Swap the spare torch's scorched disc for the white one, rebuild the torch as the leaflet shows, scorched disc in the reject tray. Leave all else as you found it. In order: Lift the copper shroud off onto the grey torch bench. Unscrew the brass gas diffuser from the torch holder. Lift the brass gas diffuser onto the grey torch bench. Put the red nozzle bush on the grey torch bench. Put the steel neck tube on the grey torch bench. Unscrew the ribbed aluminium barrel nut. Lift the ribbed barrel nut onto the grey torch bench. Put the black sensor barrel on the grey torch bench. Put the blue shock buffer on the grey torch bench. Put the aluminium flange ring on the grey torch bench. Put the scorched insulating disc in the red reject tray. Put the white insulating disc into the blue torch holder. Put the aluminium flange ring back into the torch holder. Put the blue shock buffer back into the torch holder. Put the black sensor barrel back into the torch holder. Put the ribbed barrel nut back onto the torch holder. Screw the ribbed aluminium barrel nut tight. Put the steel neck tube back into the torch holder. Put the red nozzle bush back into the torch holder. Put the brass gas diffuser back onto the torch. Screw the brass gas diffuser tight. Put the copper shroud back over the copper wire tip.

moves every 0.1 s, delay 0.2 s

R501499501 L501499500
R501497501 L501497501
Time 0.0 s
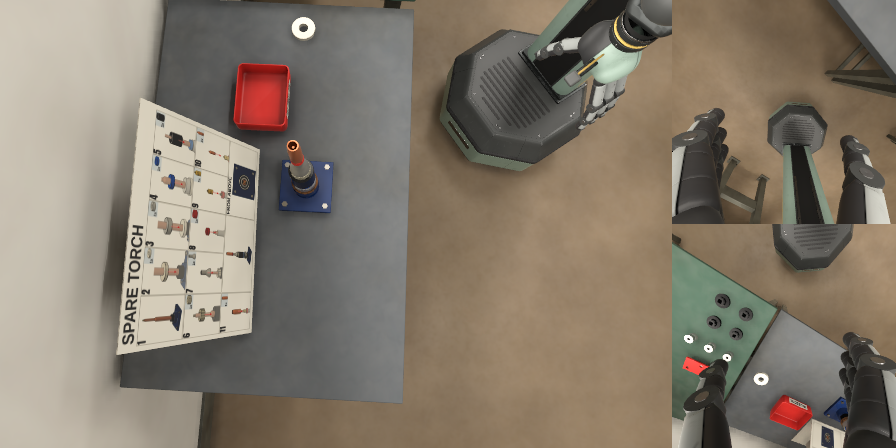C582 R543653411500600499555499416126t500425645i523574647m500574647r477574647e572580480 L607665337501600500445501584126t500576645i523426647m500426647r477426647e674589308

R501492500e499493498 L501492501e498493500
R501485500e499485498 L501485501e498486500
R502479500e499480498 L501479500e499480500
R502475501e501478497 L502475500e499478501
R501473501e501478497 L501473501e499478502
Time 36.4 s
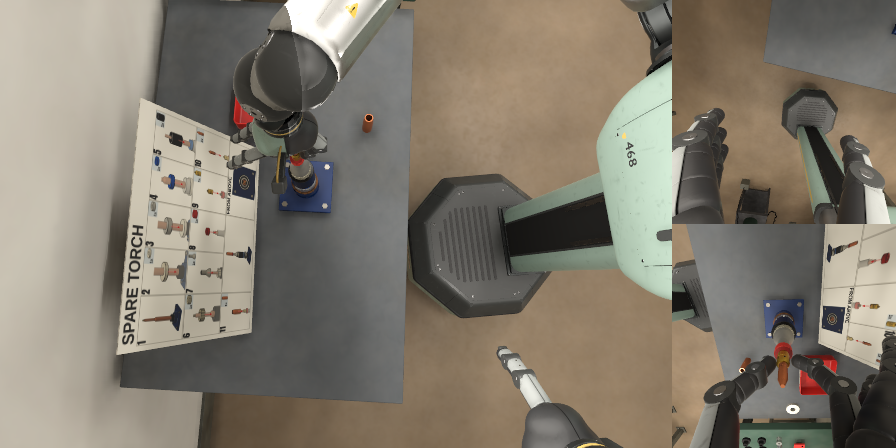C582 R482655303500600500402500518014t500483646i523602629m500514647r477598633e537571351 L560633205501600500491500600126t500576645i523426647m500426647r477426647e610559151

Rt500505498i500499501m500493497r500504497
R501500501500500500500t500510496i500496504m500487494r500501499
Rt500513495i500494505m500483493r500497502
Ri500494505m500484493r500493505
Ri500494505r500494505
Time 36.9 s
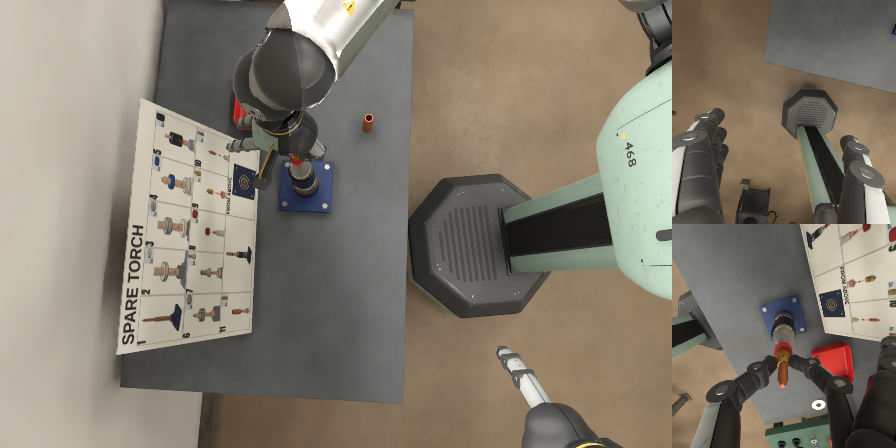C582 R482656303500600500404500527011t500484645i523600632m500512647r477598633e537571351 L560633205501600500491500600126t500576645i523426647m500426647r477426647e610559151

Rt500510496i500494505m500487494r500493505
Rt500507498i500493505m500491497r500493504
Rt500506498i500495503m500493498r500496503
Ri500499501r500496502
R501500501i500498501r500496502
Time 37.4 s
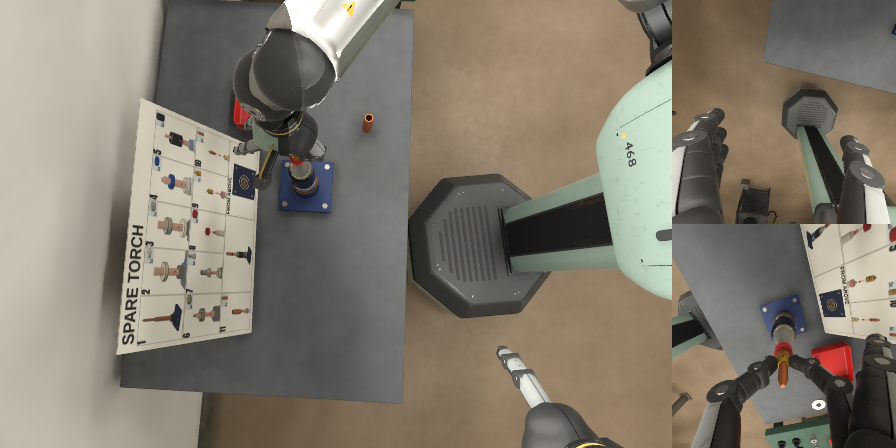C582 R482655303500600500404500527011t500484645i523590639m500513647r477589640e537571351 L560633205501600500491500600126t500576645i523426647m500426647r477426647e610559151

Ri500497502m500492497r500499500
Ri500499501r500499501
R501500501500488500500i500499501r500499501
R501500501500466500500i500500499
R501499500500450500500i500503498r500500499e504490494
R501499500499445500500t500508497i500502499m500490496r500499500
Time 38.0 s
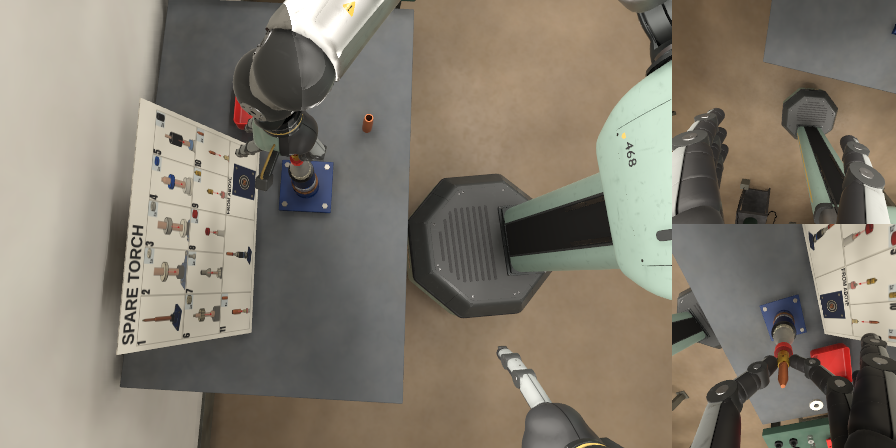C582 R482656303500600500401500513011t500484645i523589640m500513647r477586642e538570350 L560633205501600500491500600126t500576645i523426647m500426647r477426647e610559151

R501500501499446500500t500509496i500497502m500488495r500498501e505489493
R501500501500446499500t500510496i500497502m500487494r500495503
R501499500500445500500t500511496m500485494r500494503e502495494
R501499500499446500500t500511496i500499501m500484493r500496502e500500499
R501499501499446499500
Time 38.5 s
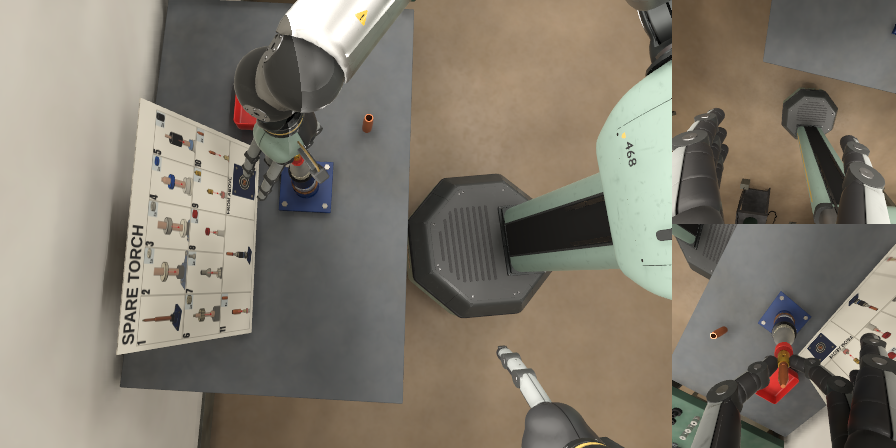C582 R482656303500600501438500422011t500485645i523588641m500513647r477582643e540564348 L560633205501600500491500600126t500576645i523426647m500426647r477426647e610559151

R502499501500446500500t500512495i500499500r500498501e499500497
R502499500500447500500i500501499e497504500
R501499501499446500500
R502499501499445500500i500497501e499501498
R502499501500445500500e497504498
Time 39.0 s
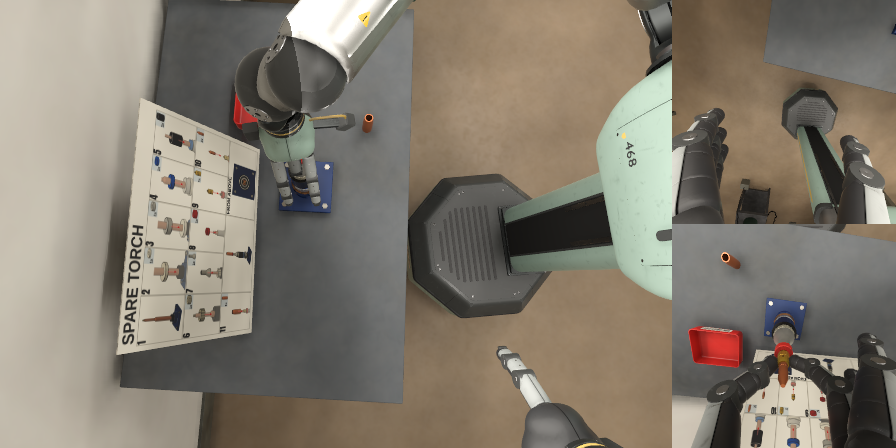C582 R483655303500600500535500406010t500485645i523587641m500512646r477578645e541563348 L560633205501600500491500600126t500576645i523426647m500426647r477426647e610559151

R501499501500446499500i500495503
R502499501500445500500i500495503e499500497
R502499501500447500500e498504500
R502499501499447499500i500498501e498503498
R502499501499445499500e499502498
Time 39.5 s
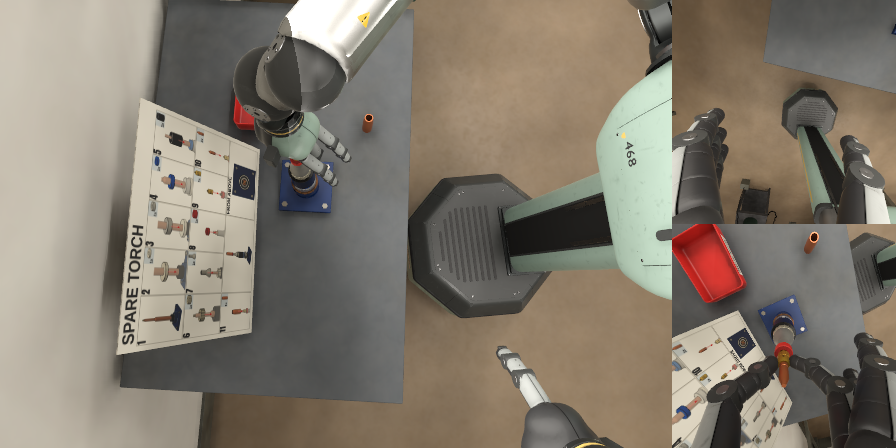C582 R483655303500600500599500483010t500485645i523582644m500513646r477578645e541564348 L560633205501600500491500600126t500576645i523426647m500426647r477426647e610559151

R502499501500445500500e499502499
R501499501500446500500
R501499501499445500500e499501498
R501499501499445500500
R501499502499446500500e499501498
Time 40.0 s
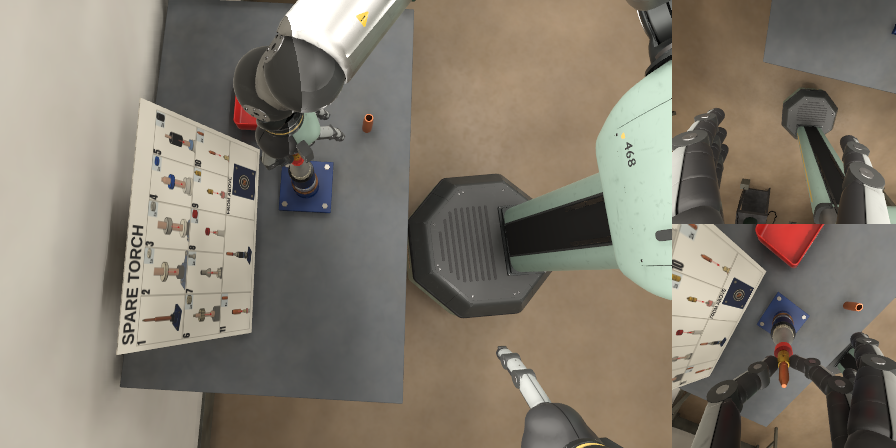C582 R483655303501600500565499576010t500485645i523581644m500513647r477578645e541563348 L560633205501600500491500600126t500576645i523426647m500426647r477426647e610559151

R501499501500445500500e497504499
R501499501500445500500
R501499501499447500500t500506498m500492497e500498496
R501499501499445500500t500499500m500499500
R501499501500458500500m500501500
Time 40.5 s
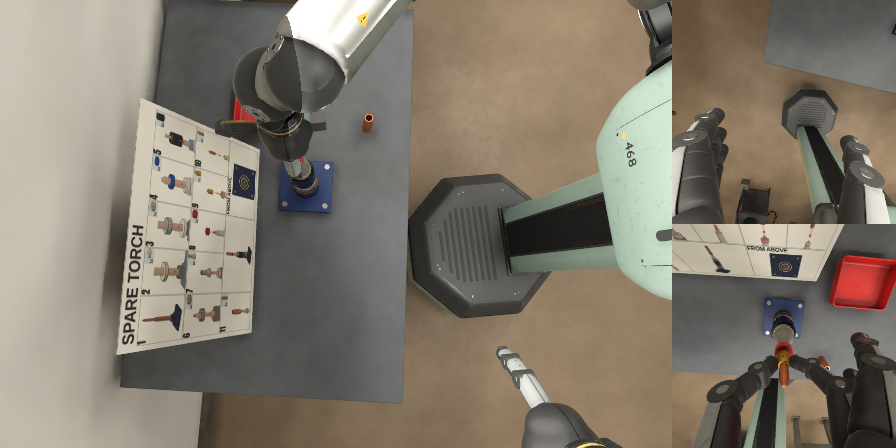C582 R482655303500600500468500595010t500485645i523581644m500513647r477578645e541562347 L560633205501600500491500600126t500576645i523426647m500426647r477426647e610559151

R501500501500480500500t500499500
R501500501500508500500t500499500
R501499502500534500500m500501500
R501499501500549500500t500496500m500503500
R502500501500554500500
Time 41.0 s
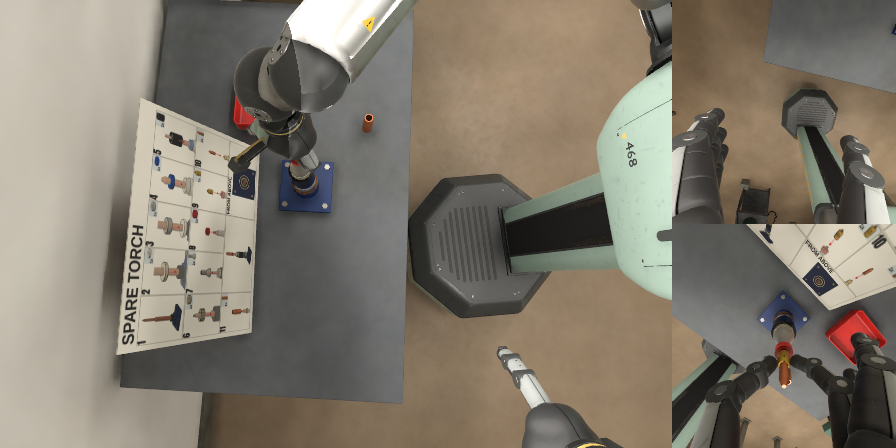C582 R482655303500600501438500578015t500483645i523581644m500515647r477578645e541562347 L560633205501600500491500600126t500576645i523426647m500426647r477426647e610559151

R501499501500554501500t500498500i500504498r500505498
R501499501501555501500i500512493r500514492
R502500501501555500500i500513492r500517489e496508500
R502500500500555500500i500512492r500516489e498503499
R502499500500554501500i500509493r500512491e500499498
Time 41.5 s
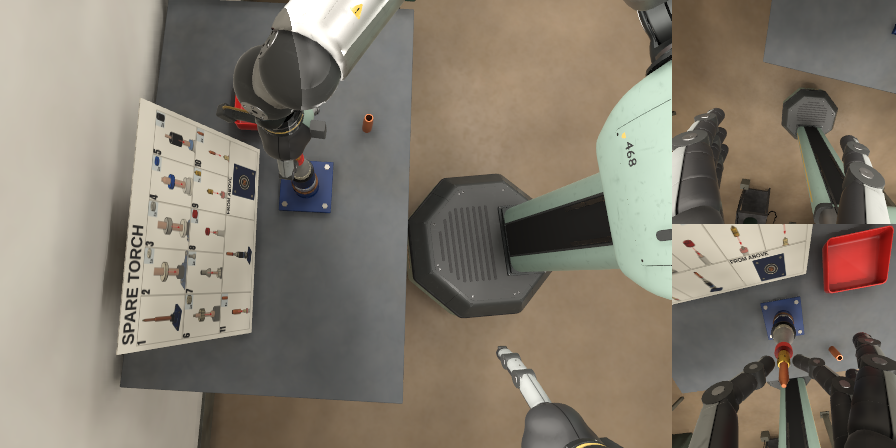C582 R482655303500600500535500594020t500480645i523588641m500518647r477586641e538568350 L560633205501600500491500600126t500576645i523426647m500426647r477426647e610559151

R502499501500555501500i500509493r500508494e500499498
R502499501500553500500i500507494r500505496e499502498
R501499501500555500500e498502497
R501500501501554500500e498502497
R501500500501554500500r500501499e499501497
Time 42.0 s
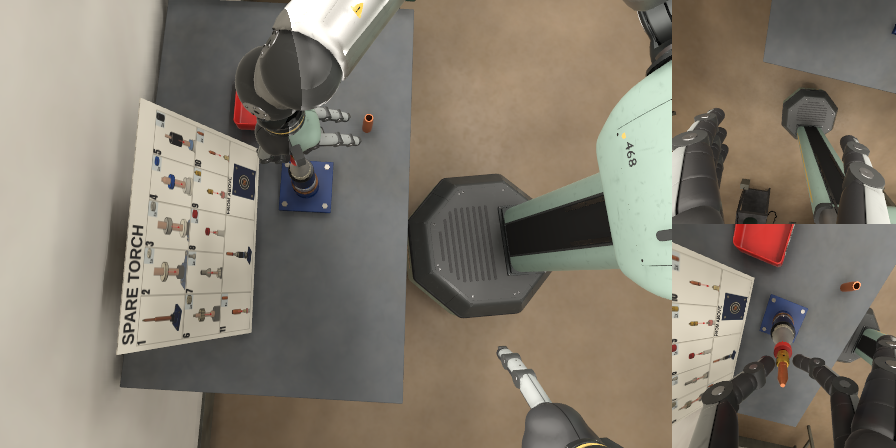C582 R483655303500600500598500518020t500480645i523601630m500518647r477601630e539568350 L560633205501600500491500600126t500576645i523426647m500426647r477426647e610559151

R501500500500554501500e500500498
R501499501500554501500e500501499
R501499501500554500500e499501497
R501499501500554500500e498502497
R501499501500554500500e499501498
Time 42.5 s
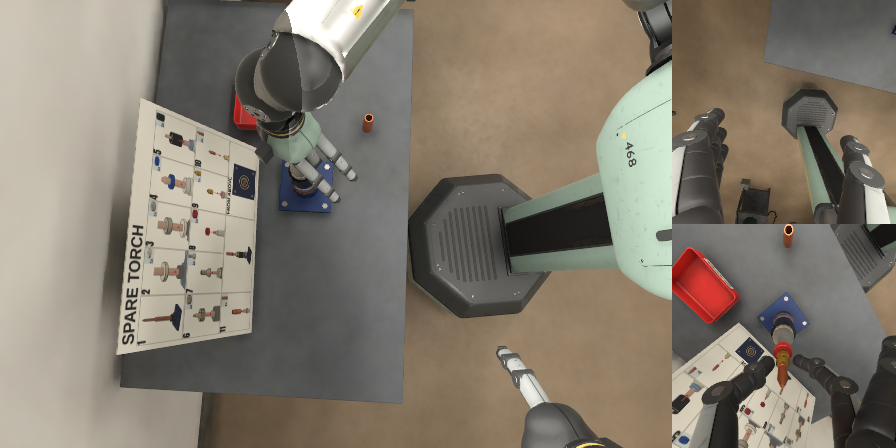C582 R483655302500600500565500424020t500480645i523602629m500518647r477602629e539568350 L560633205501600500491500600126t500576645i523426647m500426647r477426647e610559151

R501499501500554500500e499501498
R501499501501554501500e499502497
R501499501501554501500e499501497
R501500501500554500500e499502498
R500499501500555500500e500500498
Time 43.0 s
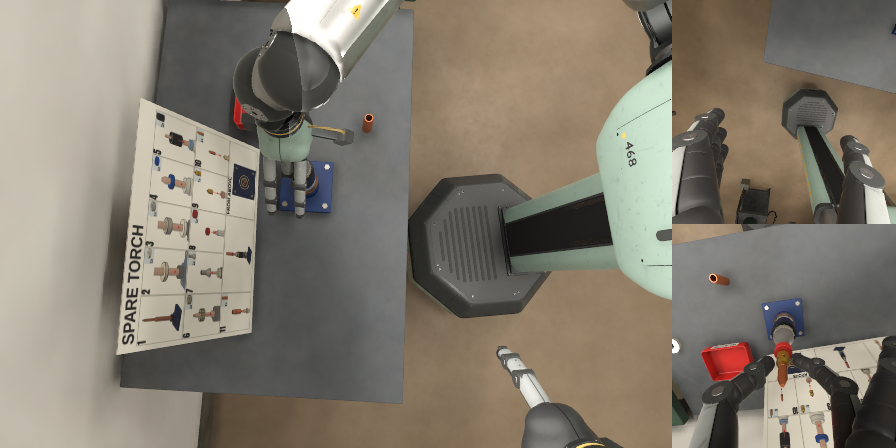C582 R483655302500600500469500405020t500480645i523602629m500518647r477602629e538568350 L560633205501600500491500600126t500576645i523426647m500426647r477426647e610559151

R501500502500555501500e499501498
R501499501500554501500e499501499
R501499501500553500500t500504500m500496500
R501499501500554500500t500506500m500494500e495509501
R501500502500542501500
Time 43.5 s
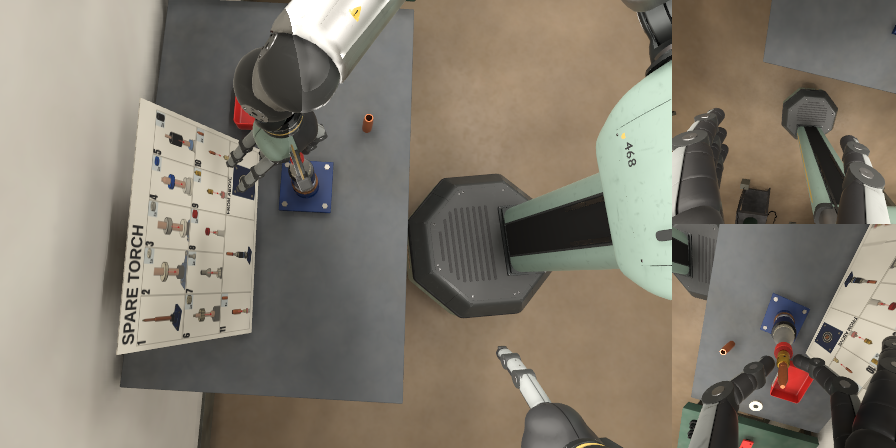C582 R482655303500600500402500479020t500480645i523602629m500518647r477602629e538569350 L560633205501600500491500600126t500576645i523426647m500426647r477426647e610559151

R501499501500519501500t500506500m500494500
R501499501500505500500t500503499m500497499
Rt500506497i500498502m500491496r500498502e501497495
R501500501t500510495i500494505m500485493r500494505
Rt500512495m500483492
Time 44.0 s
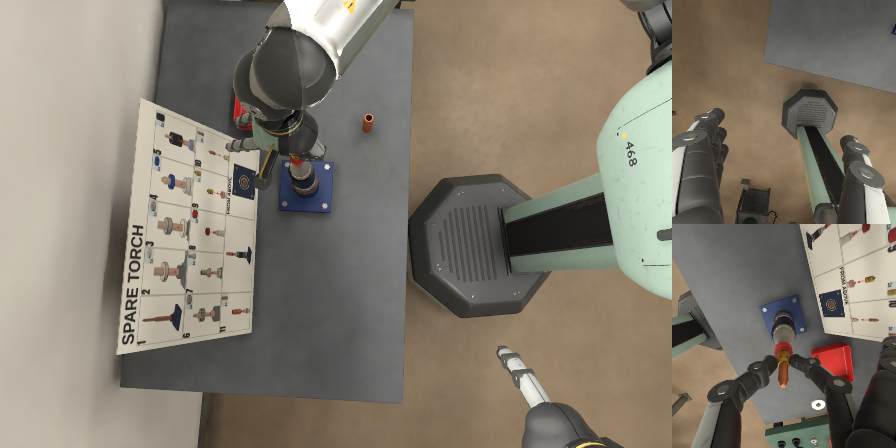C582 R482655303500600500404500527012t500484646i523602629m500514648r477602629e537570351 L560633205501600500491500600126t500576645i523426647m500426647r477426647e610559151

Ri500494505r500494505
R501499501500488500500i500494505r500494505
R501498501500467500500t500511496i500494505m500485494r500493505
R501498501500453500500t500510496i500493505r500493505
R501498500499448500500r500493504e505489493
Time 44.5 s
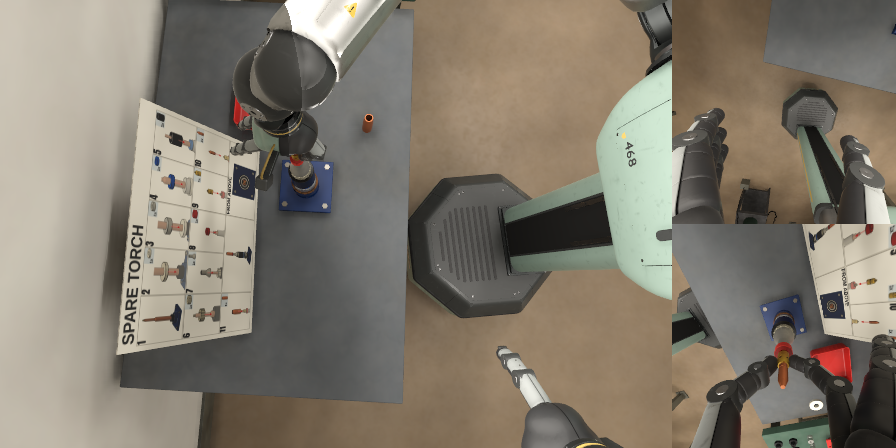C582 R482655303500600500401500513010t500485645i523595636m500512647r477595636e538568350 L560633205501600500491500600126t500576645i523426647m500426647r477426647e610559151

R501498501499448500500m500486494r500493504
R501498501500448500500i500498501r500494504
R501498501500448500500i500497501r500494503e502495494
R501498500499449500500e499501498
R501498501499449499500i500496502r500498501
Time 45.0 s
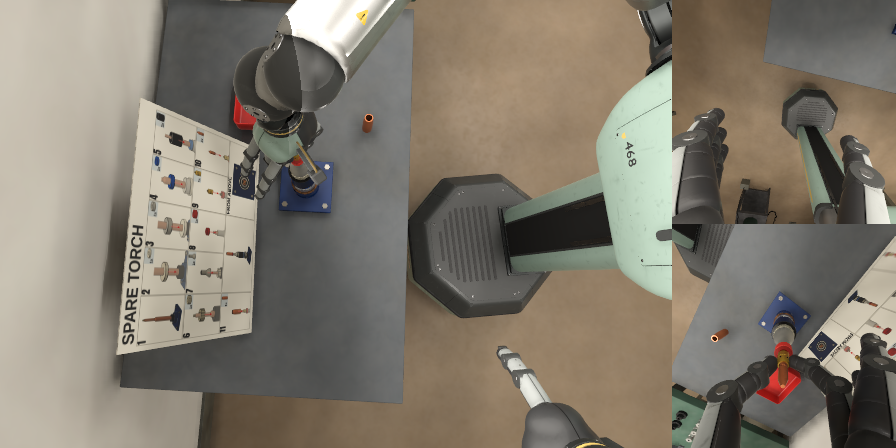C582 R482655302500600500442500419010t500484645i523587641m500512647r477584643e541563348 L560633205501600500491500600126t500576645i523426647m500426647r477426647e610559151

R501498501500448500500i500494503r500497501e499501497
R502498500500449500500e498502499
R502498501500448500500e499500498
R501498501500449500500i500496502r500498501e499501498
R502499501500448499500e498503498
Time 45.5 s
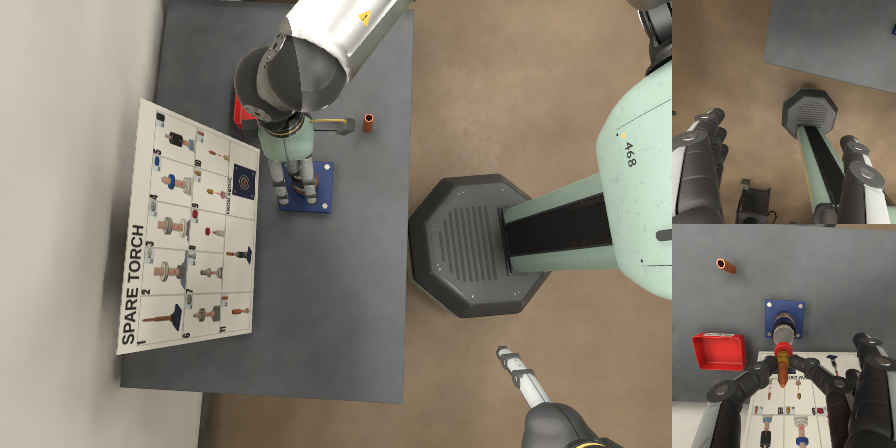C582 R483655302500600500526500403010t500485645i523581644m500512647r477579645e541563348 L560633205501600500491500600126t500576645i523426647m500426647r477426647e610559151

R502499501499448499500
R501500501499448500500e499502499
R501499502500448500500
R502499502500449500500e499502498
R502499501500447500500e499502499
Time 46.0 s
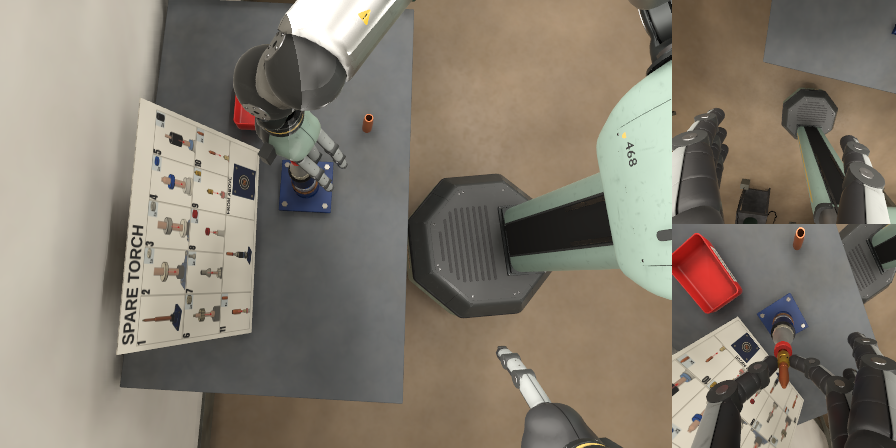C582 R483655303500600500595500468010t500485645i523578645m500512647r477578645e541563348 L560633205501600500491500600126t500576645i523426647m500426647r477426647e610559151

R501500501499448500500e498502498
R501499501499449500500e498502498
R501499502500449500500e498502498
R501499501500447500500e499501497
R501499501500448499500e499501497
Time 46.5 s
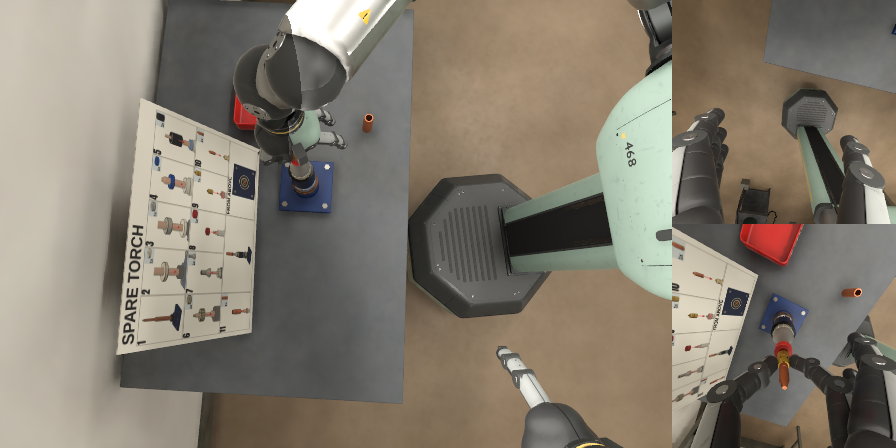C582 R483655303500600500579500562010t500485645i523578645m500512647r477577645e541563348 L560633205501600500491500600126t500576645i523426647m500426647r477426647e610559151

R501498501500460500500
R501497501499481500500
R501495501
R501494501500500500500
R501495501
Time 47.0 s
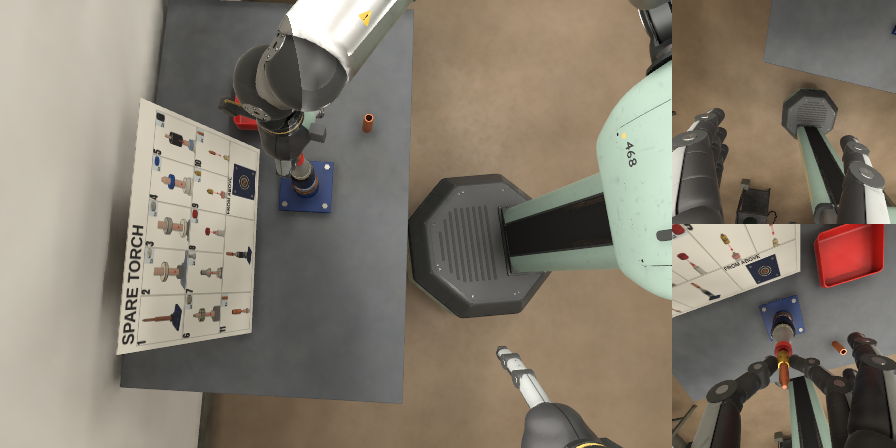C582 R483654303500600500524500597010t500485645i523578645m500512647r477577645e541562348 L560633205501600500491500600126t500576645i523426647m500426647r477426647e610559151

R501497501500500500500
hold
hold
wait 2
R504494502500501500500t500509497m500487495
R507489504500504500500t500508497
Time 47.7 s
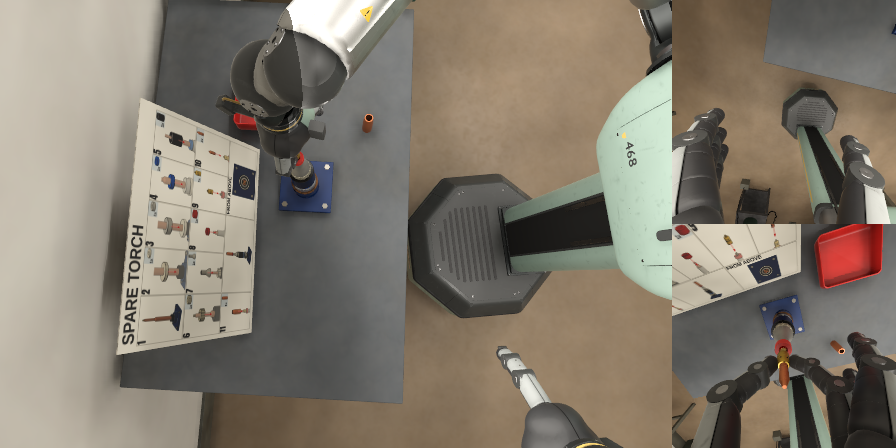C582 R482653303500600500524500597010t500485645i523578645m500512647r477577645e542561347 L560633205501600500491500600126t500576645i523426647m500426647r477426647e610559151

R513489509500509500500m500488495
R519493513500513500500
R522499516500516500500
R522504516500518500500t500507497
R521510515500519500500
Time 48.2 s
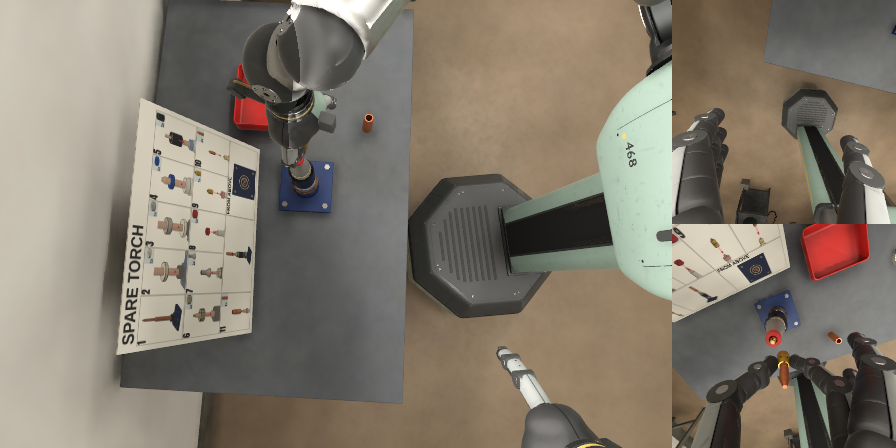C582 R489649307500600500538500592011t500485645i523578645m500513647r477577645e545559356 L560633205501600500491500600126t500576645i523426647m500426647r477426647e610559151

R519514513500519500500m500489495
R516519510500518500500
R514524509500519500500
R512526508500519500500t500507498
R512526508500518500500
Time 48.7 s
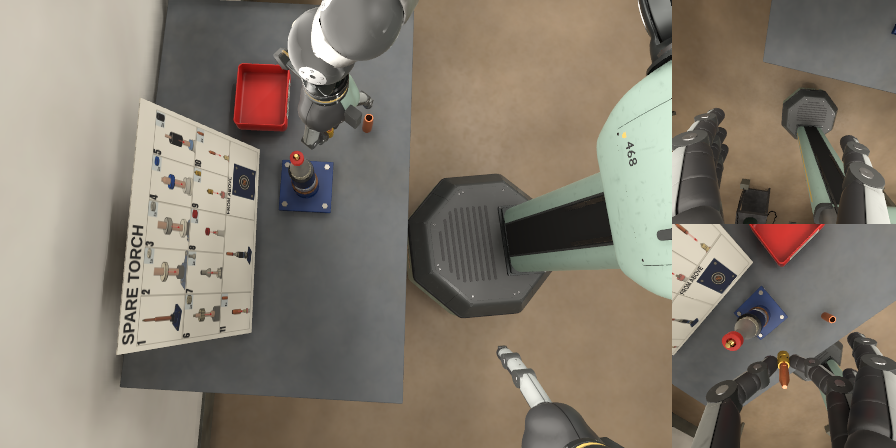C582 R499657314500600500569500573011t500485645i523578645m500513647r477577645e545565369 L560633205501600500491500600126t500576645i523426647m500426647r477426647e610559151

R512526508500518500500
R512526508500518500500
R513526509500519500500
R513525508500518500500
R512526508500518500500
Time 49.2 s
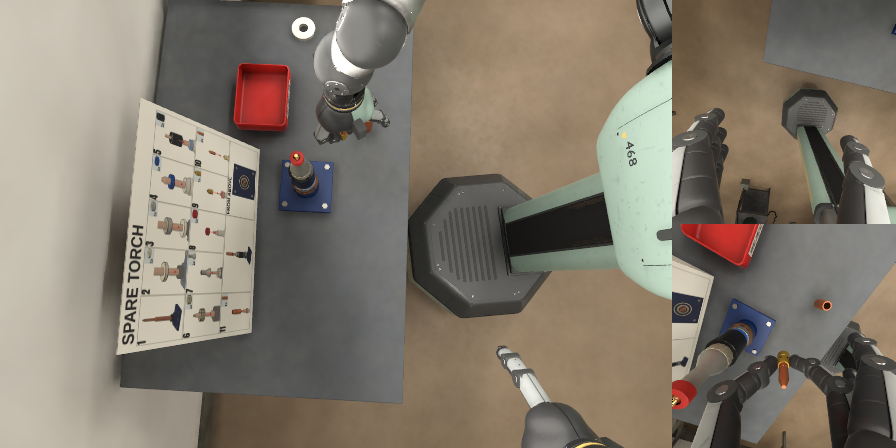C582 R505672318501600500590500544011t500484645i523578645m500513647r477577645e543575376 L560633205501600500491500600126t500576645i523426647m500426647r477426647e610559151

R512526508500518501500
R512526508501519501500
R512526508501519500500
R513527508500519500500e499515507
R513527508500518500500
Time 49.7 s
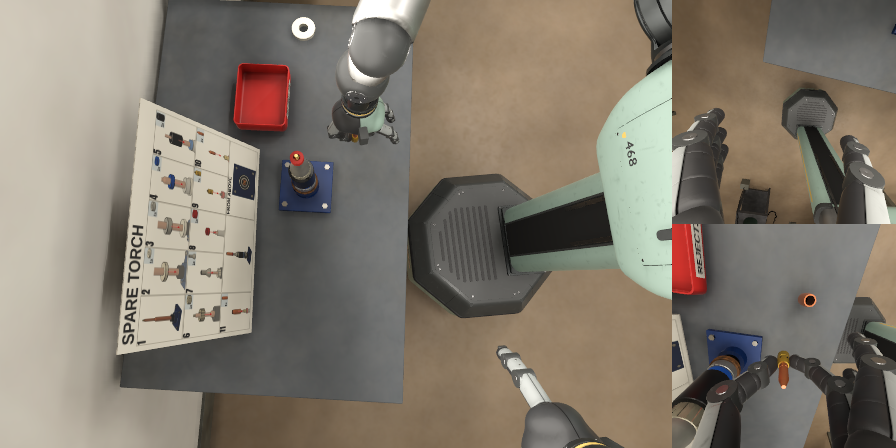C582 R511687322500600500600500510011t500484645i523578645m500513647r477577645e542585381 L560633205501600500491500600126t500576645i523426647m500426647r477426647e610559151

R512526508500518500500
R512527507500518500500
R510529506500514501500
R507530504500510501500
R504525502499506500500e498522502
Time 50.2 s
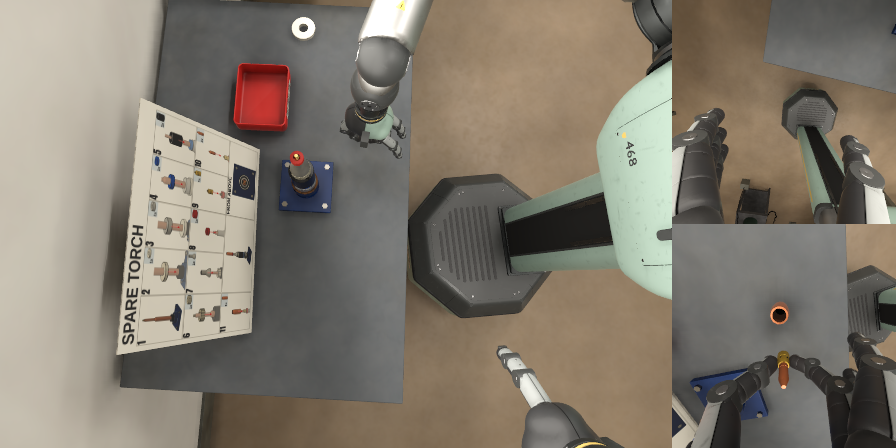C582 R517703326501600500597500475011t500484645i523578645m500513647r477577645e541594384 L560633205501600500491500600126t500576645i523426647m500426647r477426647e610559151

R501514501t500506498m500492497e500519503
R501506501t500502499m500497499
Rt500499500m500501500
hold
Rt500499500
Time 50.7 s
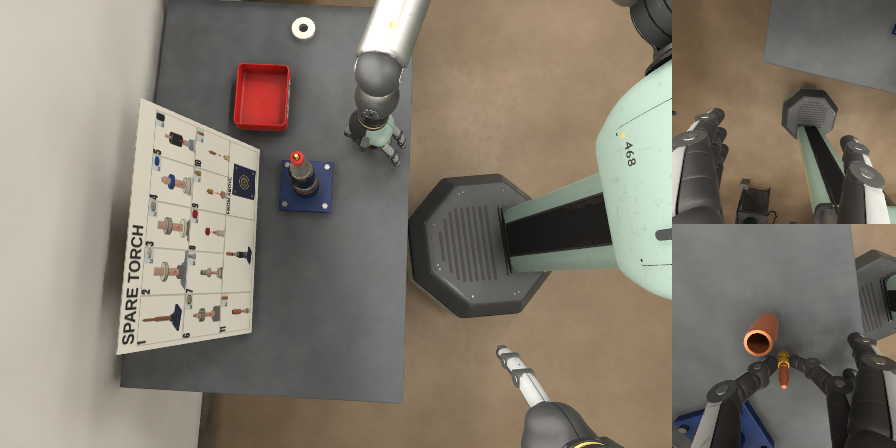C582 R518713327501600499595499468012t500484645i523578645m500514647r477577645e541602385 L560633206501600500491500600126t500576645i523426647m500426647r477426647e610560151

Rt500499500m500500499
Rt500496500m500503500
Rt500493500i500508496m500507500r500508496
Rt500495500i500514492m500506500r500514492
R501499500i500517489r500514492
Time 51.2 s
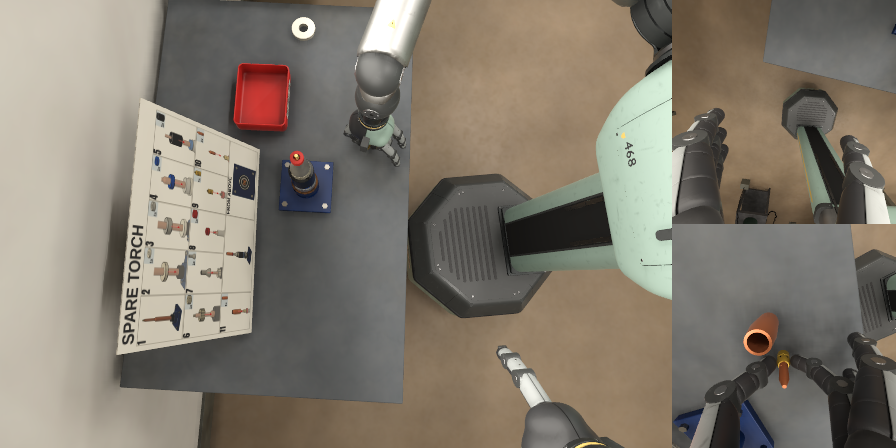C582 R518712327500600499595499468017t500481645i523578645m500516647r477578645e541602385 L560633205501600500491500600126t500576645i523426647m500426647r477426647e610560151

Ri500515489m500501500r500513491
Ri500511492r500512492
Ri500508494r500510493
R501495500t500501500i500505496r500507495
R500489500500501500500
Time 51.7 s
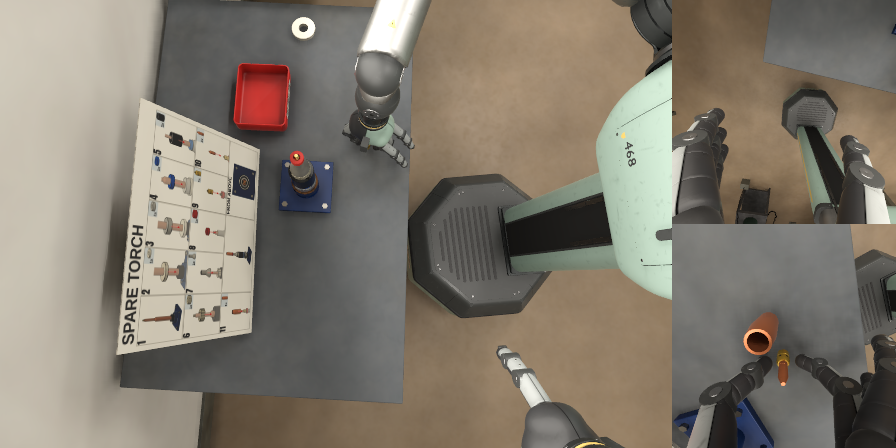C582 R518712327500600499595499468026t500477645i523600631m500521647r477600632e541602385 L560633205501600500491500600126t500576645i523426647m500426647r477426647e610560151

R497480498500505500500t500498500m500503500
R492471494501510500500t500496500m500504500r500501499
R487468491501514500500m500504500r500502498
R485470489500516500500
R483472488500518500500
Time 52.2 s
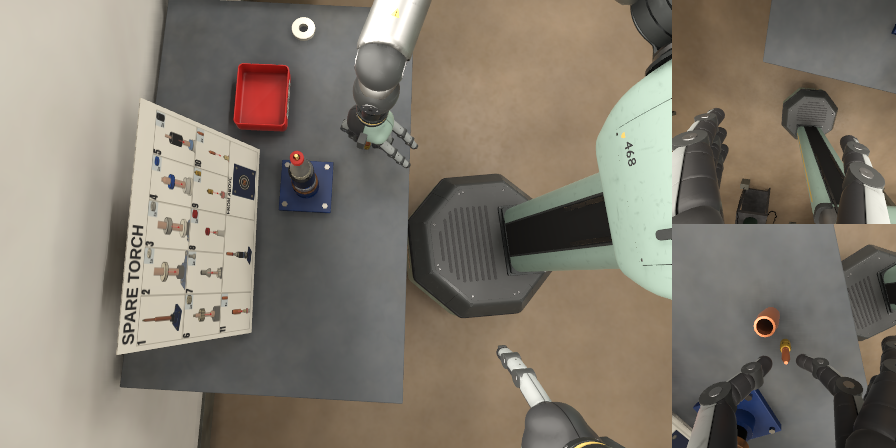C582 R515702325500600500591500459030t500476646i523602629m500523647r477601631e541596384 L560633206501600500491500600126t500576645i523426647m500426647r477426647e610560151

R483473488500519500500
R483472488500519500500e495481484
R483472489501519500500e496475482
R483472488501518501500e496479481
R484472488500518500500e497479480
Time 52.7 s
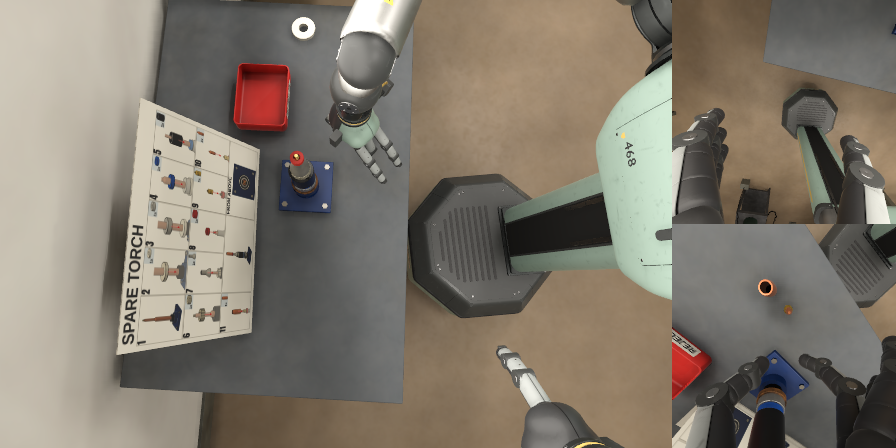C582 R506687318500600500571499430034t500474646i523602629m500525647r477601631e539587377 L560633205501600500491500600126t500576645i523426647m500426647r477426647e610559151

R484472489500518500500e498479480
R483473489500518500500e498483480
R483473488500518500500e499482478
R483472488500519501500e499483478
R484472489500519501500e500483477
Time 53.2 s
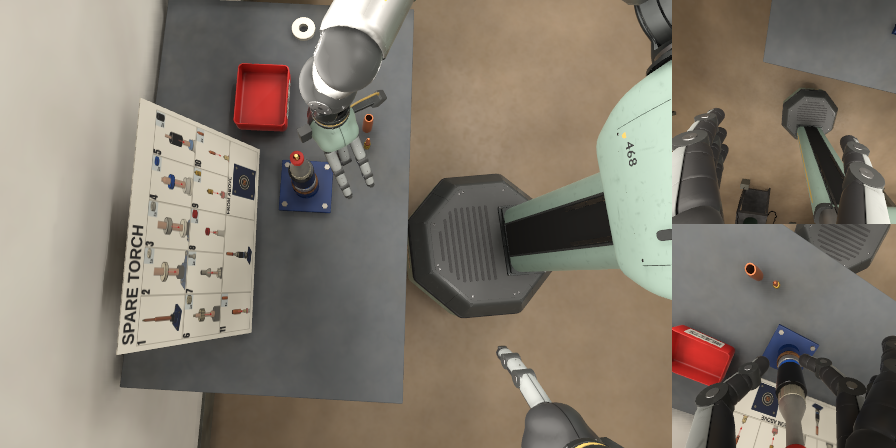C582 R496672312501600500543500410034t500474646i523602629m500525647r477601631e539576366 L560633205501600500491500600126t500576645i523426647m500426647r477426647e610559151

R484473489500518500500e501483475
R484473489500517500500e499487474
R484476490500517500500e498492476
R487487491500515500500e499494478
R491502494500511501500e497499483
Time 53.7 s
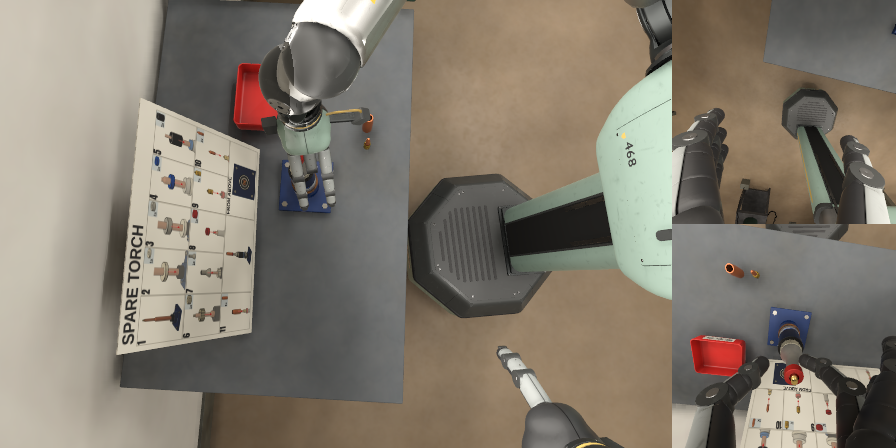C582 R486657305500600500509500400034t500474646i523602629m500525647r477601631e539568354 L560633205501600500491500600126t500576645i523426647m500426647r477426647e610559151

R495512497500506501500t500505500m500496500r500502498
R498515500t500508500m500492500
R501512501500501500500t500506500m500489500
R502505501t500507500m500494500
Rt500503499m500498499
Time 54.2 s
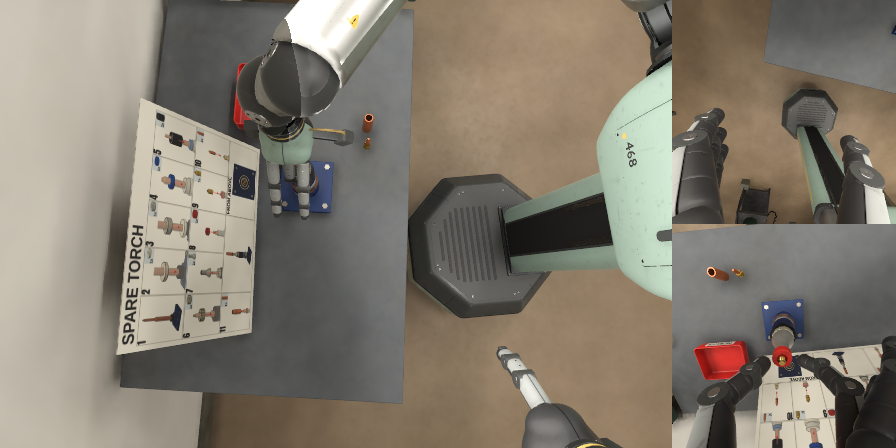C582 R482660302500600500494500400025t500478646i523602629m500520647r477600631e537570350 L560633205501600500491500600126t500576645i523426647m500426647r477426647e610559151

Rt500506498i500499501m500494497r500501499
R501500501t500509496i500497503m500488495r500498501
Rt500511496i500494505m500486495r500495504
Rt500510496i500494505r500494505
Ri500494505r500495504
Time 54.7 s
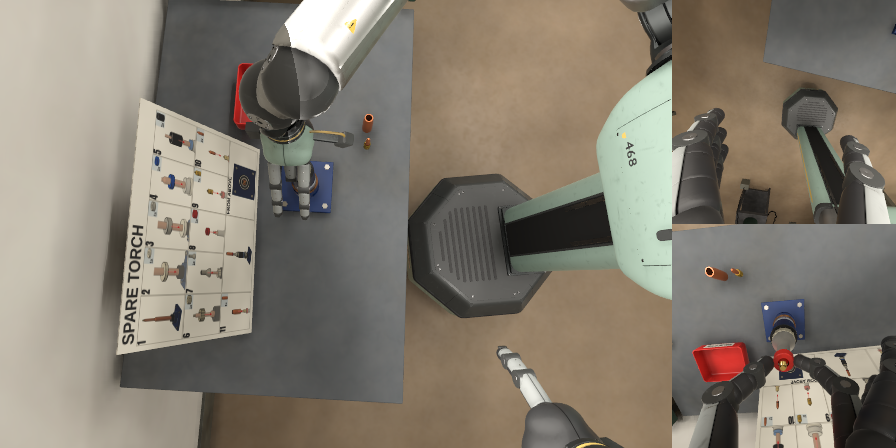C582 R482661302500600500494500400021t500480645i523601631m500518647r477598634e537570350 L560633205501600500491500600126t500576645i523426647m500426647r477426647e610559151

Rt500509497i500494505r500497502
Ri500493505r500497502
hold
R501495500i500493504m500488496r500497502
R501489500t500507497i500493504m500489496
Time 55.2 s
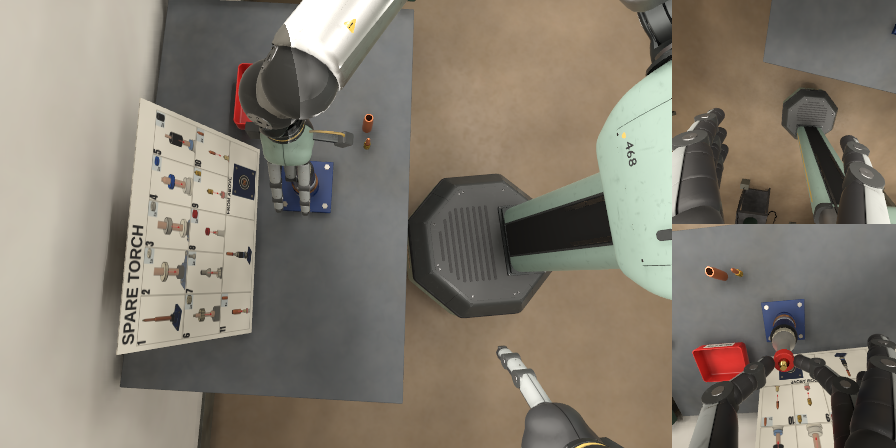C582 R482661303500600500494500400020t500480645i523591638m500518647r477590639e537570350 L560633205501600500491500600126t500576645i523426647m500426647r477426647e610559151

R503478501t500507498i500493504
R506466501i500493503m500490497
R516469503
R529482506t500506498i500496502e515481515
R537504508i500499500m500491497r500501499e513487521
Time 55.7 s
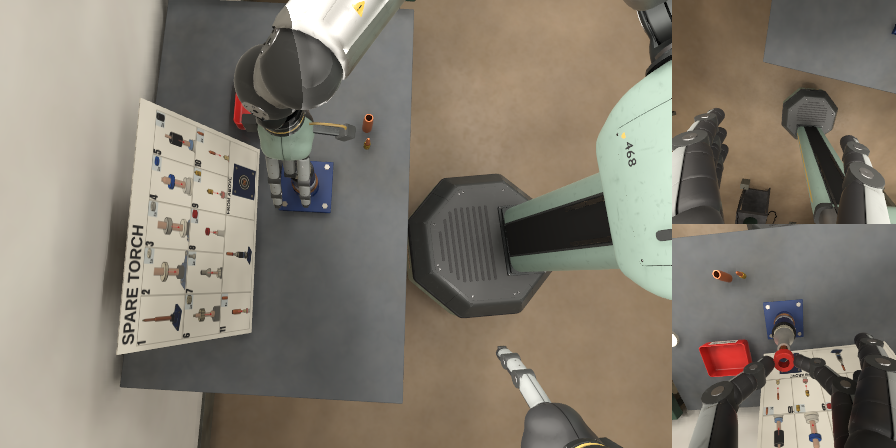C582 R486649302500600500494500400021t500480645i523580644m500518647r477587641e541564352 L560633205501600500491500600126t500576645i523426647m500426647r477426647e610559151

R537524508e505502524
R532539507e496517522
R525547505i500502499r500499501e489527517
R521550503r500497501
R519549503r500498501
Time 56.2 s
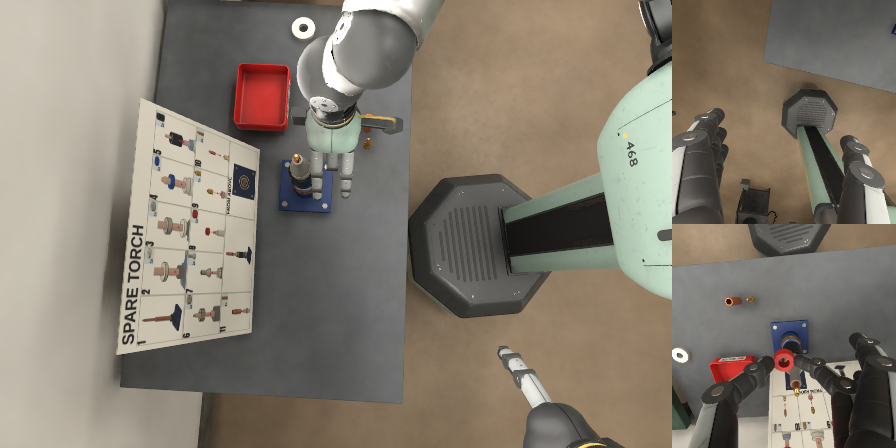C582 R502660306500600500494500400021t500480645i523579644m500518647r477588640e542567364 L560633205501600500491500600126t500576645i523426647m500426647r477426647e610559151

R521551504r500501499
R520549503i500501500r500498501
R519551503e490526500
R516550503
R513548503
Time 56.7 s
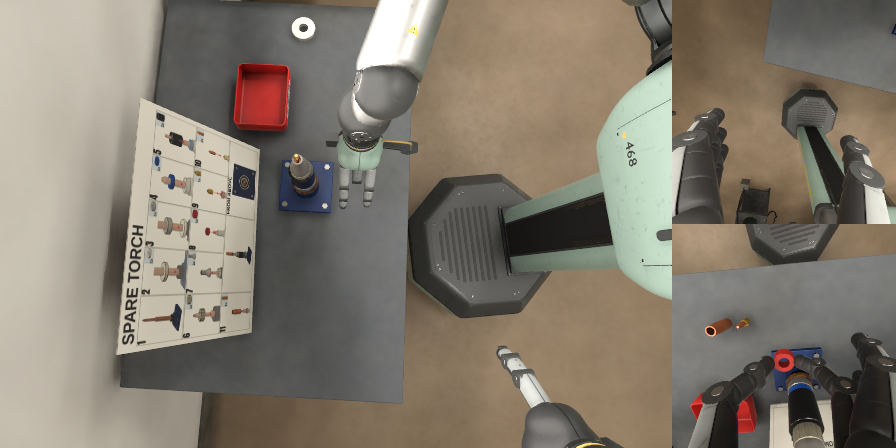C582 R512689307500600500494500400021t500480645i523581643m500518647r477586642e536582366 L560633205501600500491500600126t500576645i523426647m500426647r477426647e610559151

R509544502
R504533501
R502521500
R501509501t500503499m500495498
R501502501t500501500m500499500
